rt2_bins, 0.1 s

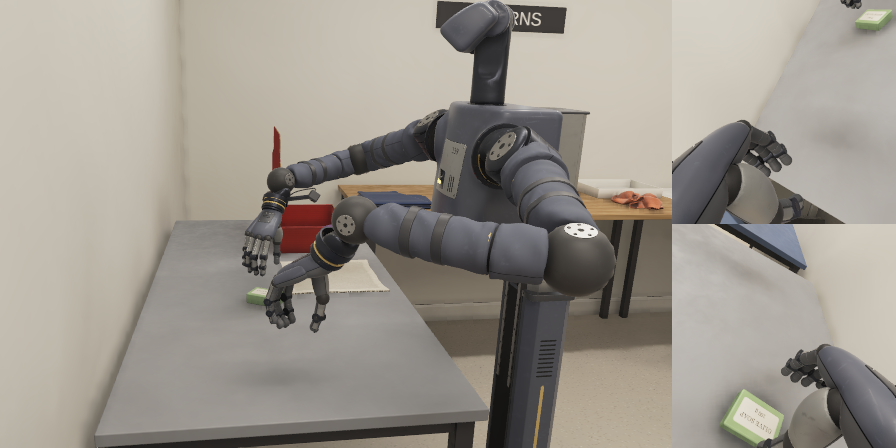R 495 -220 103, 0 1 -100, 48 88 0, 78, tips 15 0 125, 21 93 126, 4 93 126, -13 94 121, -27 94 107. L 470 284 172, 0 0 -100, -76 64 0, 34, tips 15 -22 124, 21 -71 125, 4 -72 125, -12 -72 122, -28 -73 109. Base. Camera 581 1211 586, -17 -95 -25, -99 17 3

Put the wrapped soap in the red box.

0 128 128 114 128 128 128 48 128 128 128 128 128 128 128 128 128 128 128 128 128 128 128 128 128 128 128 128 128 164 128 128 128 128 128 128 128 128 128 128 128 128 128 128 128 128 128 128
